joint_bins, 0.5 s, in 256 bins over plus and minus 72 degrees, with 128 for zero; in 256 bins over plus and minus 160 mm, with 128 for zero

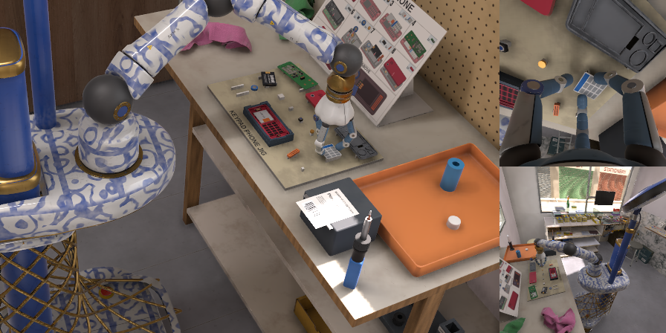R joints 156 -54 114 84 50 74 35, 568 -130 35, 0 0 -100, 13 -99 0, 37, tips 0 -25 146, 25 13 146, -23 12 147. Torso joints 547. Base. Camera -265 -1440 1351, 32 66 -68, 93 -35 10

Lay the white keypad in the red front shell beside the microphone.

125 131 126 130 126 129 129 64 128 128 128 128 128 128 128 128 128 128 128 128 128
